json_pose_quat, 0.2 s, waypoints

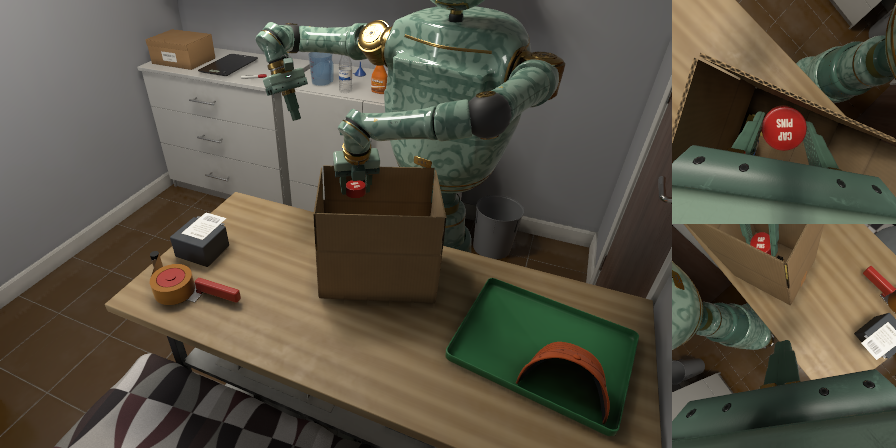R 356 -302 352, 10 42 -90, 97 -23 0, 0. L 401 -52 230, -21 -19 -96, -71 70 2, 53. Base. Camera 1260 617 919, -61 -52 -60, -64 77 -2
{"right": {"position": [0.356, -0.302, 0.352], "rotation": [0.137, -0.765, -0.604, -0.175], "gripper": 0.000}, "left": {"position": [0.401, -0.052, 0.230], "rotation": [0.137, 0.383, -0.912, 0.049], "gripper": 0.053}, "base": [0.000, 0.000, 0.000]}

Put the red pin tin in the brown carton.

{"right": {"position": [0.355, -0.302, 0.351], "rotation": [0.138, -0.765, -0.604, -0.176]}, "left": {"position": [0.402, -0.054, 0.162], "rotation": [0.136, 0.383, -0.912, 0.054], "gripper": 0.050}}
